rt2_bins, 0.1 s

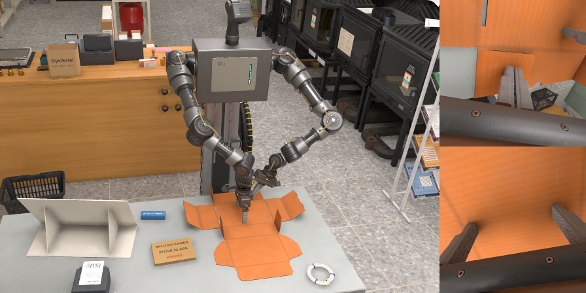R 477 -8 835, 0 0 -100, -100 -1 0, 108. L 350 85 843, 0 -49 -87, 1 -87 49, 0. Base. Camera 2012 -449 2162, -83 18 -52, 18 98 4

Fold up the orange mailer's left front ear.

0 128 128 128 128 128 128 4 129 131 134 132 128 128 243 128 128 128
